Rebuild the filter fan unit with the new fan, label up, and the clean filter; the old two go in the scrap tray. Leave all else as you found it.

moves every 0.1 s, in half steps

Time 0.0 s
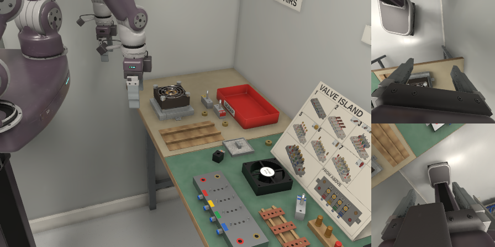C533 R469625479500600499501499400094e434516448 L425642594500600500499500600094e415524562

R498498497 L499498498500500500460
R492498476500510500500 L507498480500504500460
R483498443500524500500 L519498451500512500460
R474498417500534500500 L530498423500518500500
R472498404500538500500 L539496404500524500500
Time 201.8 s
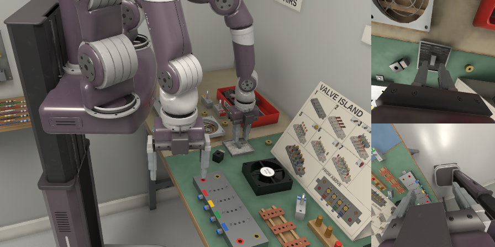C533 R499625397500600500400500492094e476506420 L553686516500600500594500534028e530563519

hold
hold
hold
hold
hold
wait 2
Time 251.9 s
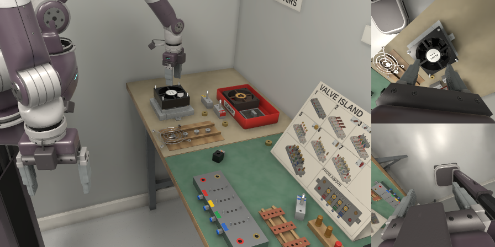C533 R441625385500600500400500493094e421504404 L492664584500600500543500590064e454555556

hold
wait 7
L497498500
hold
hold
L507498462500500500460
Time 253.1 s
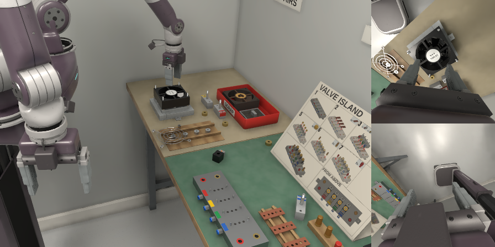C533 R441625385500600500400500493094e422504404 L492664583500600500542500591061e454555556

L516498424
L522496402
L525496392
L527498391
L525498389
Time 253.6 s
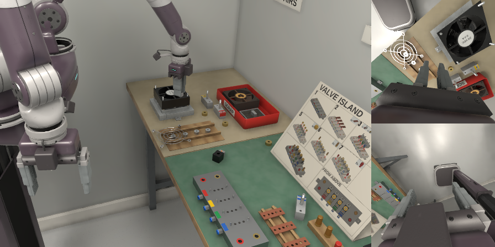C533 R441625385500600500400500493094e422504404 L499664556500600501543499591024e458552541

L527498391499498498500
L528500390
L527510391
L524526398497500500500
L520556419
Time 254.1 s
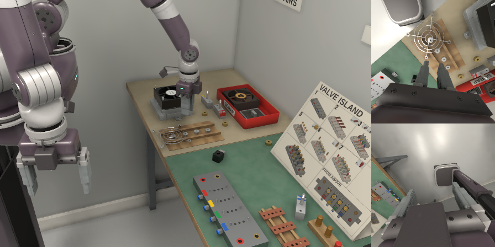C533 R441625384500600500400500493094e421504404 L506668527500600501542499591024e464554524

L513580443
L506590471
L501582492
L498550501
hold
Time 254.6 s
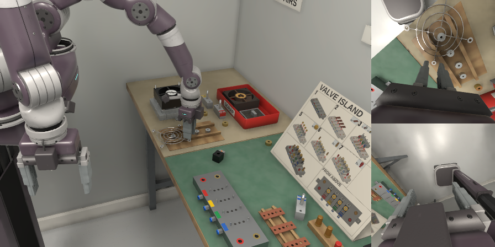C533 R441625385500600500400500493094e421504404 L508687522500600500542500591024e470571520

hold
hold
hold
L498500501
hold
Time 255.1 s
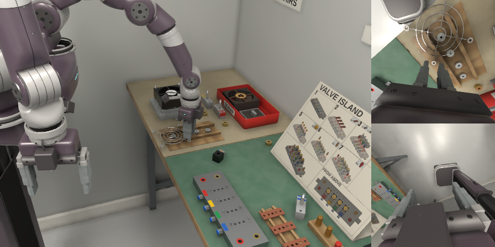C533 R441625385500600500400500493094e421504404 L508687522500600500542500591024e469572520

hold
hold
L498514501500498500500
L500530503
L500530503500498500500
L500522503
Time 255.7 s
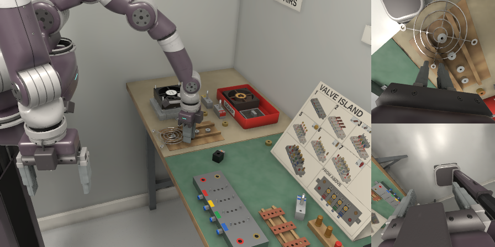C533 R441625385500600500400500493094e421504404 L508692522500600500541500591024e470576520

L498510501
L496502501
hold
hold
L496500501500500500476
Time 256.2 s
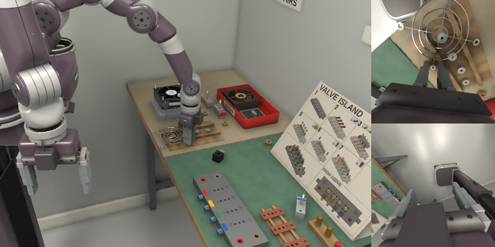C533 R441625385500600500400500493094e421504404 L508693522500600500540500591024e470578520

hold
hold
hold
hold
hold
L498480501
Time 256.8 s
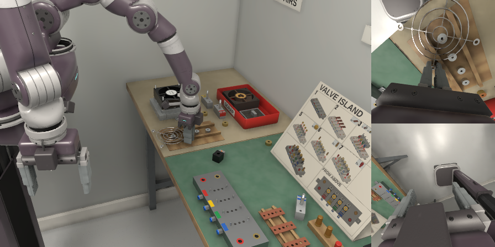C533 R441625385500600500400500493094e421504404 L508693522500600500540500591012e470577520

L498456501
L500422507
L497402517
L497410547
L495432581500502503500e482454546
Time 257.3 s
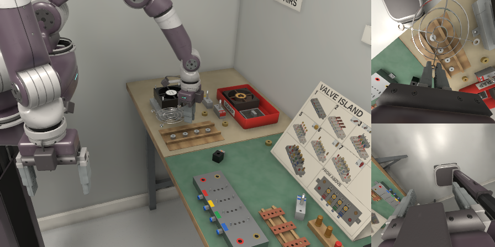C533 R441625384500600500400500493094e421504404 L508672529501600500541500591012e467560523

L497462604e485482561
L499486613e490500564
Re500500500 L498496616e492512563
L494498616502502499500
L495496615
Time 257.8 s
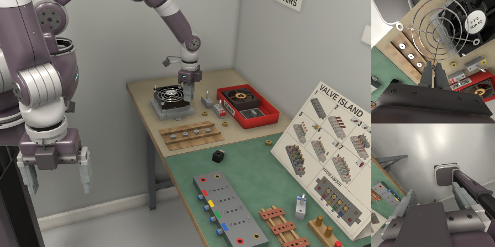C533 R441625385500600500400500493094e421504404 L507669559500600499542501591012e464560541

L495498611
L496504592
L496510565
L498506534
L498500511
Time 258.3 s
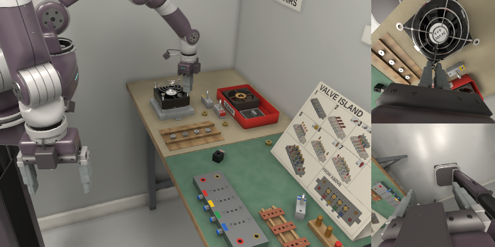C533 R441625385500600500400500493094e421504404 L506671578500600500542500591012e462566552

hold
hold
hold
hold
hold
L500500500
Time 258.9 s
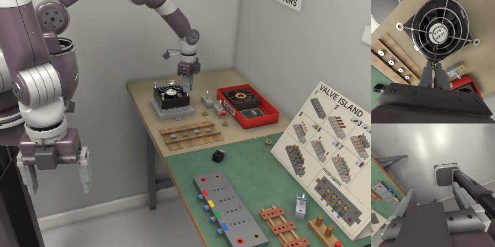C533 R441625385500600500400500493094e421504404 L506671577500600500542500591012e462566552

L500504500501502502500
L500508500
L500510500
L497512500
L497514500
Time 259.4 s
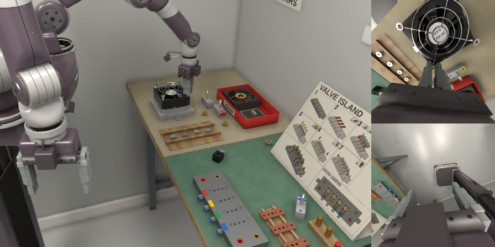C533 R441625385500600500400500493094e421504404 L506674578499600500543500590012e463568552

L497520500
L500518500
L500510500
L497502500500500497500
hold
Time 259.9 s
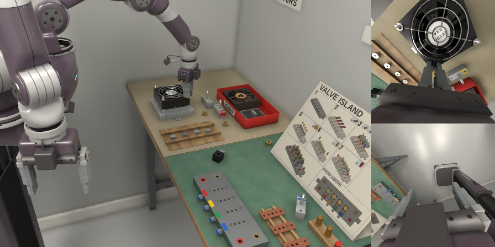C533 R441625385500600500400500493094e421504404 L506677578500600500543500590012e463571553

hold
hold
L499500498500500500512
hold
hold
L497500500
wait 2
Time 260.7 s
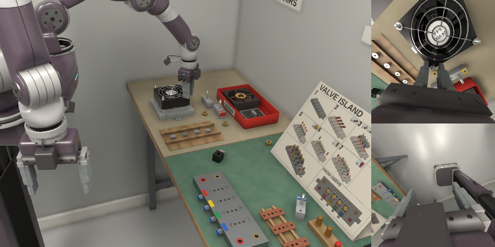C533 R441625385500600500400500493094e421504404 L507677578500600500543500590024e463571553

L497476500
L500454493500502500506
L519458459500520500500
L540472423500538500500
L550486406500544500500
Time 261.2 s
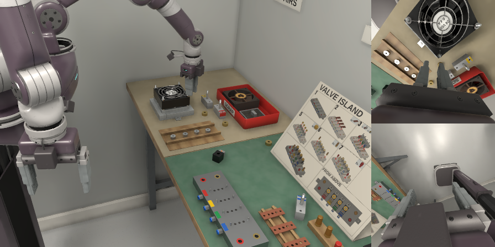C533 R441625385500600500400500493094e421504404 L511669569500600500556500583024e465565547

L554498401500546500500
L552514402500546500500
L546532411499546498500
L533560434497546500500
L521580457499542498500
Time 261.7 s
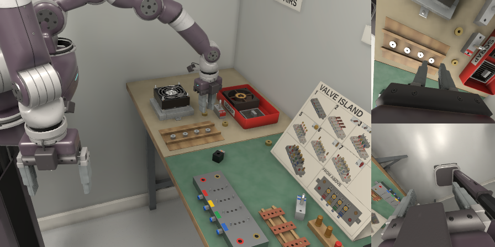C533 R441625384500600500400500493094e421504404 L525676545499600500586500552030e473574533

L510574480499534498500
L502552496499522498500
L498526501500510497500
hold
L497498500500500500500
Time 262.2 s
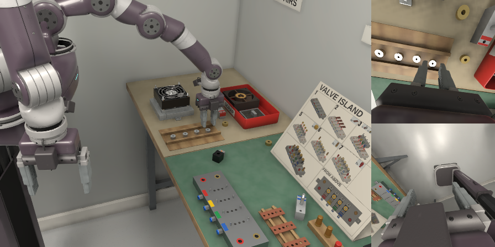C533 R441625385500600500400500493094e421504404 L526688543500600500594500535030e474586532

hold
hold
L498500501
hold
hold
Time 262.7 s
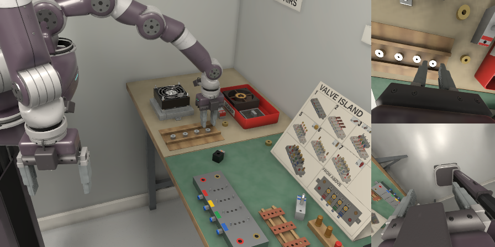C533 R441625385500600500400500493094e421504404 L526689543500600500594500535030e474586532

hold
L499514498
L499530498
L499530498
L497524500
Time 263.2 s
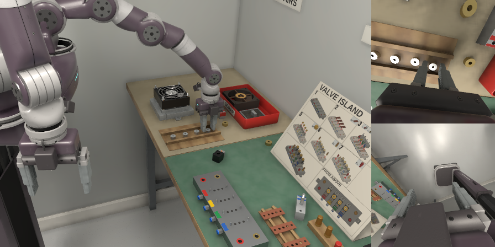C533 R441625385500600500400500493094e421504404 L526694542499600500594500535030e474592532

L497516500
L498508501
hold
hold
L497498500499502498470
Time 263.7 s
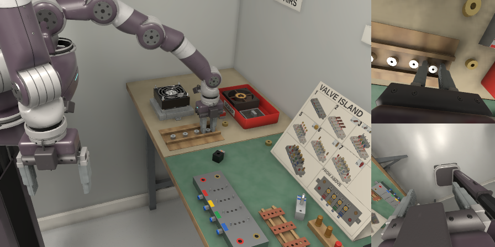C533 R441625385500600500400500493094e421504404 L526696542500600500594500535027e474594532

hold
L498498501500500500500
hold
L499498498
hold
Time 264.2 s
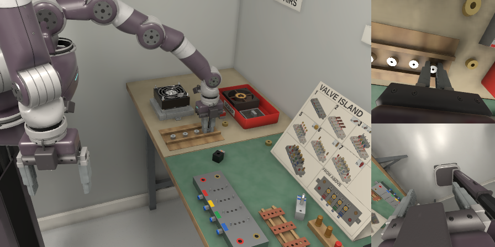C533 R441625385500600500400500493094e421504404 L526696542500600500594500535017e474594532

hold
hold
L498486501
L498472501500492500500
L497454500500458500500
Re502498499 L497438500500422500500e497448500
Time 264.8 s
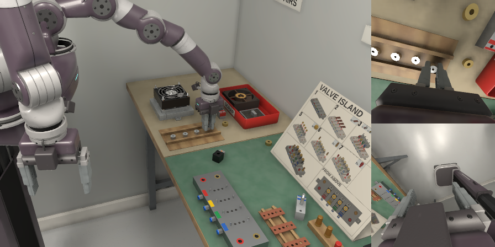C533 R441625385500600500400500493094e421504404 L526691542500600500588500547017e474588532

L497428502500400500500
L495428506498388501500
L487436517498386501500
L484444532498386501500
L477454547498384501500
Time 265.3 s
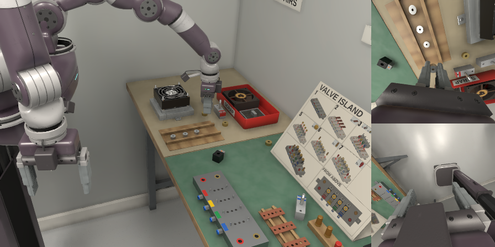C533 R441625385500600500400500493094e421504404 L525673546501600500505500600017e472572534

L471466556498384501500
L469480560500386500500
L469490563500386500500
L467496564500386500500
L469498563500386500500
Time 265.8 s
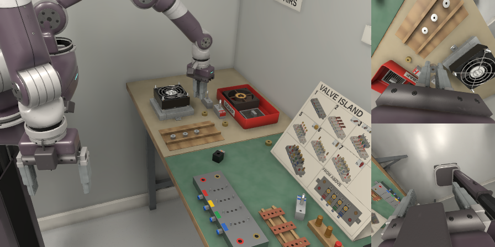C533 R441625385500600500400500493094e421504404 L517668562500600500413500549017e468566543

L469498563500384500500
L469498563500386500500
L469498563500386500500e482506533
Re498504504 L469498563500386500500e479510533
L469498563500386500500
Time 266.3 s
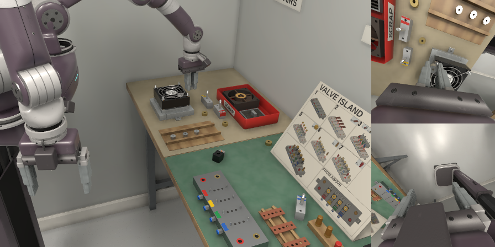C533 R441625385500600500400500493094e421504405 L508668580500600499417500445017e463566553

L468498561500386500500
L469498563503386500500
L469498563503386500500
L469502560500388500500
L471504556500394500500
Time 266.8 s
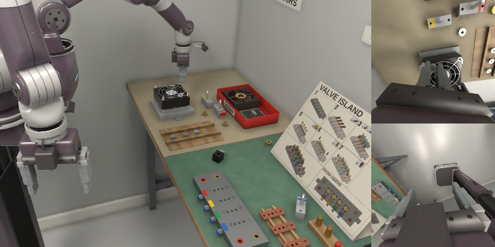C533 R441625385500600500400500493094e421504405 L500669597500600499511499401017e458569563

L480510537502426499500
L489514515502462499500
L497508502501486502500
L499500498500496500500
hold
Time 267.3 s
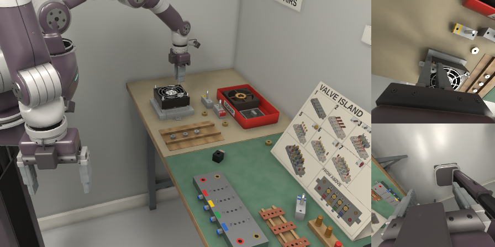C533 R441625385500600500400500493094e421504405 L498671603500600500547500412017e456572566

hold
hold
hold
hold
L498500497
L498502497
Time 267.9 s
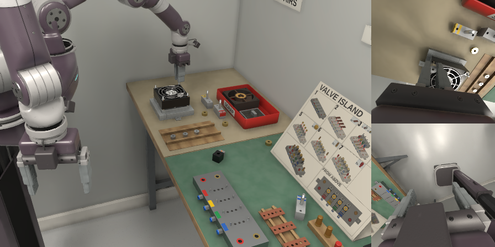C533 R441625385500600500400500493094e421504405 L498672602500600500547500411017e456572566

L498504497
L499506498
L499510498
L497510500
L497512500
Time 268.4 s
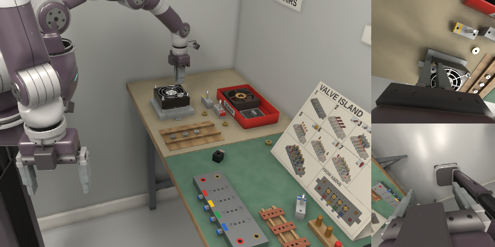C533 R441625385500600500400500493094e421504404 L497674602500600500546500411017e457574566

hold
hold
hold
L500498500503550500500
L500498500503600500500
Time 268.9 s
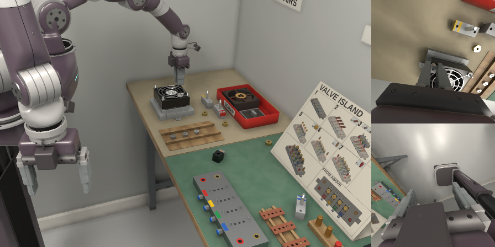C533 R441625385500600500400500493094e421504405 L498675602500600500532500405017e457575566

L500498500500616500500
L498498501500616500500
L498498501502618499500
Re502500499 L498498501500618500500e498504497
L498498501500618500500
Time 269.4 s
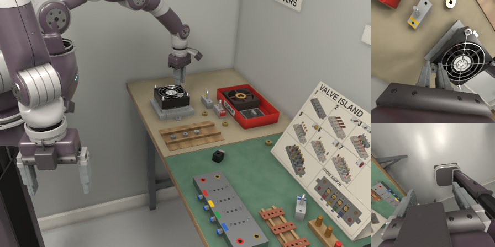C533 R441625385500600500400500493094e421504404 L497675602500600500429500429017e457575566

L500498503502616499500
L500498503502616499500
L500498503502616499500
L500498503502618499500
L500498503502618499500
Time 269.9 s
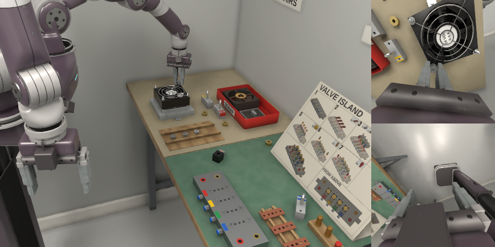C533 R441625385500600500400500493094e421504404 L497675602500600500405500532017e457574566

L501498502502618499500
L501496502502616499500
L501496502502616499500
L501496502502616499500
Re502500499 L501496502502616499500e498506497
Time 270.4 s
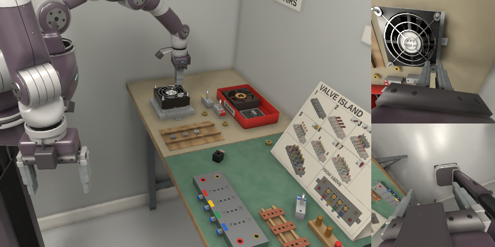C533 R441625385500600500400500493094e421504404 L497675602500600500487500599017e457574566

L503496500502616499500
L502496499502618499500
L502496499502618499500
L502496499502616499500
L500496497502616499500
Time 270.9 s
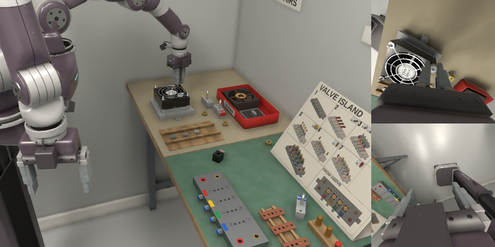C533 R441625385500600500400500493094e421504404 L497675602500600500583500555017e456575566

L500496497502618499500
L500496497500616500500
L499496496500616500500
L498496497502608499500
L498496497500568500500
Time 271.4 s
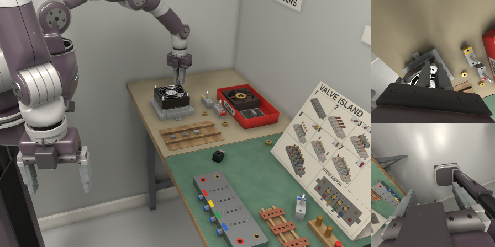C533 R441625385500600500400500493094e421504404 L497675602500600500588500452017e457574566

L498496497500524500500
hold
hold
L498496497500450500510
L498496497500400500509
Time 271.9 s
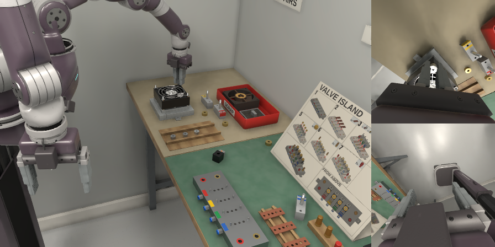C533 R441625385500600500400500493094e421504404 L497675602500600500590500456027e457574566

L498496497500384500500
L499498498500384500500
L497498500500382500500e497504500
L497498500502384499500
L497498500502384499500
